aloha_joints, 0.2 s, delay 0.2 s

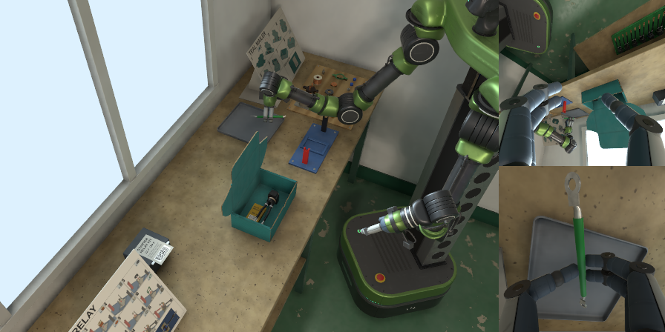R joints 17 25 90 -36 -111 -102, 571 -416 852, 6 11 -99, 32 94 12, 4, tips 0 -11 127, 12 10 130, -12 10 130. L joints 41 12 142 44 -109 -163, 423 330 1041, 21 -47 -85, 96 26 9, 59, tips 0 38 146, 12 -37 146, -12 -38 147. Torso joints 552. Base. Camera 972 1053 2243, -14 -65 -75, -98 21 0
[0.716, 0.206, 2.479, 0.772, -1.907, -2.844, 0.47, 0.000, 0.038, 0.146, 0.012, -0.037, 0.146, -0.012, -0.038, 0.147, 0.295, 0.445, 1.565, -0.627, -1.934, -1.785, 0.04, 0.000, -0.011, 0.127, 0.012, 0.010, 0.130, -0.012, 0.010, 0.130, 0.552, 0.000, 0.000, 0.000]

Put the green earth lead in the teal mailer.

[0.717, 0.206, 2.478, 0.773, -1.907, -2.844, 0.47, 0.000, 0.039, 0.146, 0.012, -0.037, 0.147, -0.012, -0.038, 0.147, 0.205, 0.395, 1.650, -0.682, -1.924, -1.859, 0.00, 0.000, -0.006, 0.125, 0.012, 0.005, 0.128, -0.012, 0.006, 0.128, 0.552, 0.000, 0.000, 0.000]
